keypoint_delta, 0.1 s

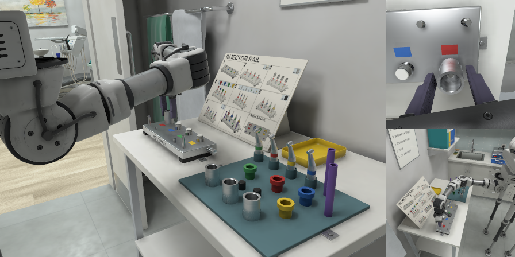R -104 303 1087, 0 100 0, -64 0 77, 45. Base. Camera 370, -1 32 95, 100 5 0

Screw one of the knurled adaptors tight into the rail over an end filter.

R500500501519500524481500473 B500500500
